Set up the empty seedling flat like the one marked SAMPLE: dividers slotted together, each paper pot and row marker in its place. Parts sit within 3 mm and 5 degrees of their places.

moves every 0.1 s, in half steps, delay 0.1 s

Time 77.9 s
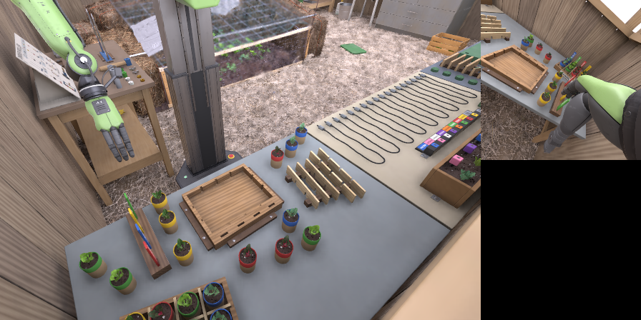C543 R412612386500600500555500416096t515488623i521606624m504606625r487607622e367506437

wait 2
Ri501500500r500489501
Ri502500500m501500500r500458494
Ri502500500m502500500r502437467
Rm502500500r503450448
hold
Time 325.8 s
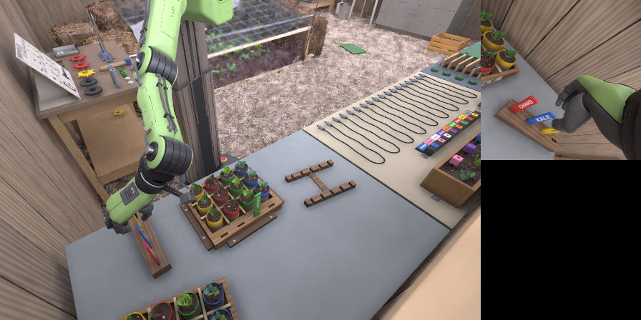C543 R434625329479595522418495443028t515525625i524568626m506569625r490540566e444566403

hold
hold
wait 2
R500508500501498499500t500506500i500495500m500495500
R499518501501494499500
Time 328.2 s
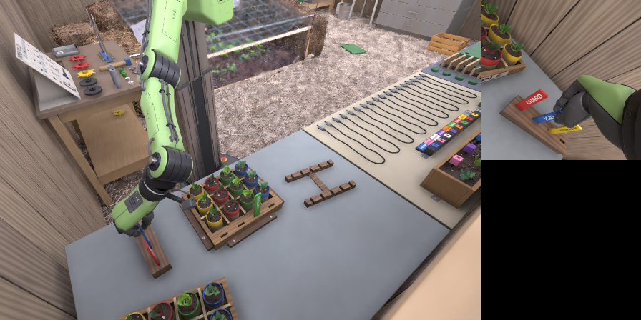C543 R434634329481596520419496441002t515536625i524553626m506554626r490540566e445568404

Rr500500497
R500494500r500500497
R500488500499500501500i499493498m499495498
R500478497500500503500r500500497
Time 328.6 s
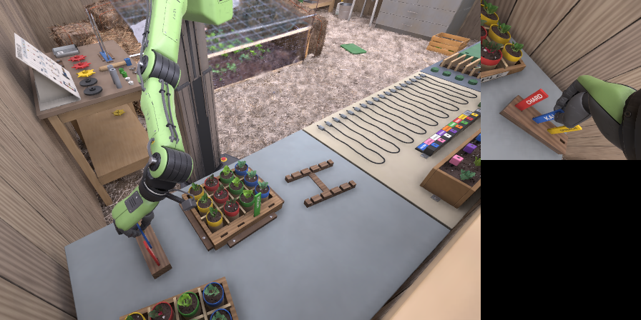C543 R434634329480596520419496441001t515538624i523553625m507554625r490540562e445568404

R501470499
R511462499503500503500t501511496r500501497
R524458506506496503500
R550458516509486502500
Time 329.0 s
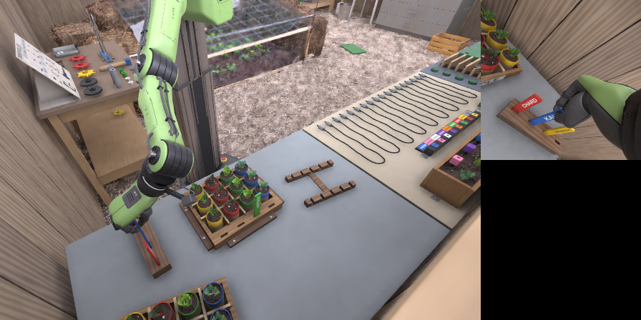C543 R435628329479596520419494441000t515538624i524552626m506554625r490540559e443567404

R578460524511474502500r500501498
R602456536511462502500
R614450544513454501500
R620452549513446498500
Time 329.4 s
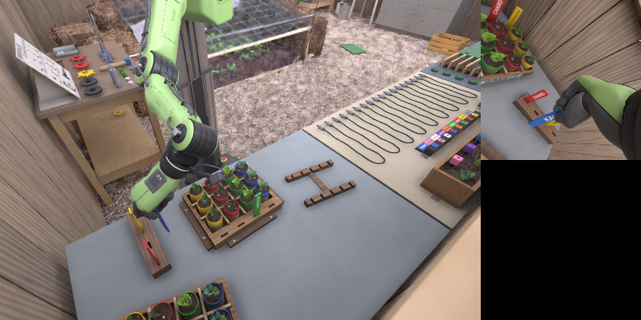C543 R450618333472593523432497427001t515538624i524552626m506554625r490542556e443570406

R623458552510440495500
R626466557507436493500
R626476560505432491500
R628486562502430491500
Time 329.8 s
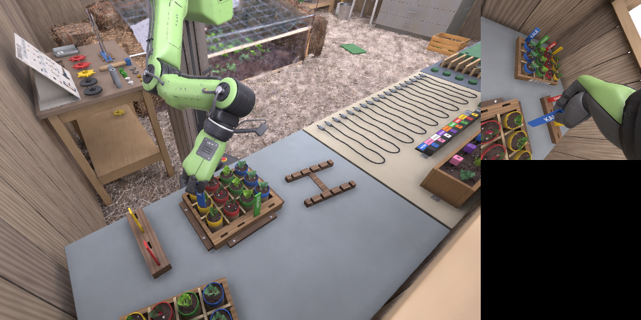C543 R476609345466593515470504405001t515538624i524552626m506554625r490542556e445576410

R628496562499428489500
R626510557497428489500
R619522551494432489500
R599532536492442490500
